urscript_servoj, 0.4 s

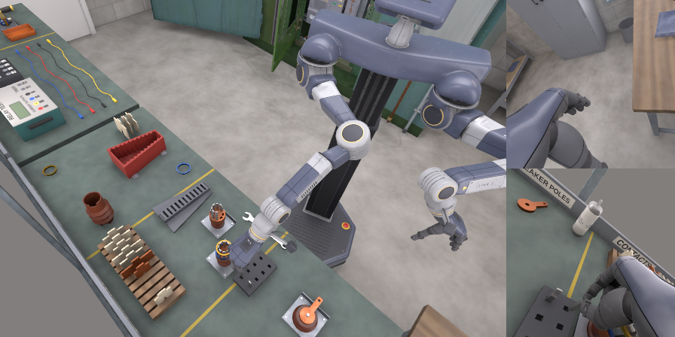R joints -37 83 116 62 -93 -22 -4, 667 -188 98, 6 -3 -100, 91 -41 7, 0, tips 15 38 124, 17 54 126, 7 44 68, -10 40 60, -21 40 54. L joints 53 94 -93 109 76 -115 158, 410 309 249, 11 -5 -99, 23 -97 7, 96, tips 15 12 123, 21 -106 124, 4 -106 125, -13 -107 122, -28 -104 102. Torso joints 683. Base. Camera 1002 -67 1051, -59 -21 -78, -40 91 6
servoj([-0.6433, 1.4430, 2.0262, 1.0853, -1.6282, -0.3892, -0.0648]) # right
rq_move(255) # right
set_thumb([0.015, 0.038, 0.124]) # right
set_index([0.017, 0.054, 0.126]) # right
set_middle([0.007, 0.044, 0.068]) # right
set_ring([-0.010, 0.040, 0.060]) # right
set_little([-0.021, 0.040, 0.054]) # right
servoj([0.9304, 1.6452, -1.6234, 1.9029, 1.3256, -1.9993, 2.7501]) # left
rq_move(0) # left
set_thumb([0.015, 0.012, 0.123]) # left
set_index([0.021, -0.106, 0.124]) # left
set_middle([0.004, -0.106, 0.125]) # left
set_ring([-0.013, -0.107, 0.122]) # left
set_little([-0.028, -0.104, 0.102]) # left
set_torso([0.683])
set_base([0.000, 0.000, 0.0000])

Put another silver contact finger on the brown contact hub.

servoj([-0.6298, 1.6084, 2.0243, 1.3303, -1.1448, -0.5546, -0.8609]) # right
set_thumb([0.016, 0.049, 0.120]) # right
set_index([0.019, 0.042, 0.122]) # right
set_middle([0.007, 0.044, 0.064]) # right
set_ring([-0.010, 0.041, 0.058]) # right
set_little([-0.021, 0.041, 0.052]) # right
servoj([0.9299, 1.6460, -1.6224, 1.9024, 1.3266, -2.0001, 2.7499]) # left
set_base([0.000, 0.000, -0.0002])
